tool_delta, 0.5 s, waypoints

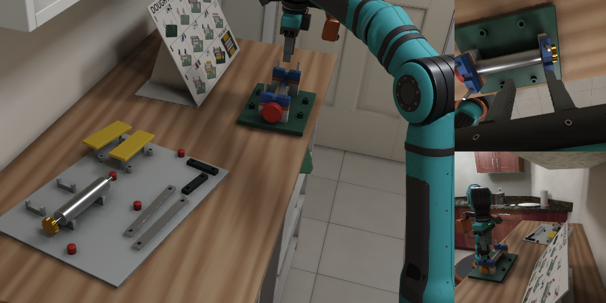R 205 652 1486, 0 100 0, 25 0 97, 44. Camera 807, 3 55 84, 100 -6 0

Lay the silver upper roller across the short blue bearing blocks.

R595309492500500454500
